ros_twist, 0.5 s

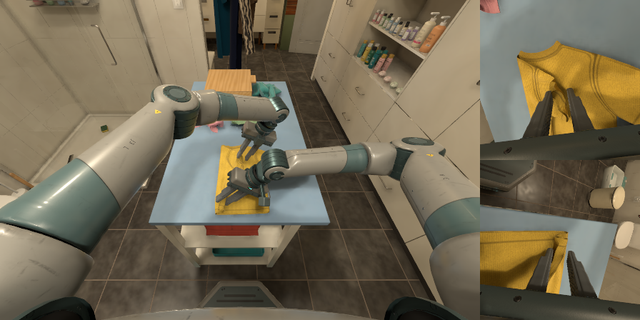R 449 59 31, 0 60 -80, 0 80 60, 28. L 660 -15 31, 0 42 -91, -1 -91 -42, 28. Base. Head 0 50. Camera 134 -2 636, 64 0 -77, 0 -100 0

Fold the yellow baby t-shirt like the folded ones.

right_twist: {linear: {x: 0.000, y: -0.056, z: 0.032}, angular: {x: -0.47, y: 0.01, z: 0.00}}
right_gripper: {position: 0.028}
left_twist: {linear: {x: -0.001, y: -0.049, z: 0.033}, angular: {x: -0.31, y: 0.00, z: 0.00}}
left_gripper: {position: 0.028}
cmd_vel: {linear: {x: 0.000, y: 0.000}, angular: {z: 0.000}}
head: {pan: 0.00, tilt: 0.00}
